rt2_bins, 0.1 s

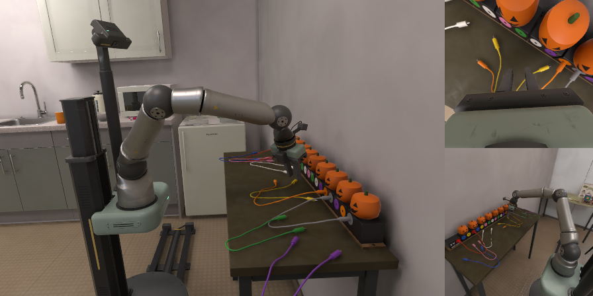R 644 -145 75, 28 21 -94, 60 -80 0, 25. Base. Camera 402 -1018 418, 0 97 -26, 100 -1 -5

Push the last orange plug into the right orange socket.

0 121 138 127 131 125 147 198 128 128 128
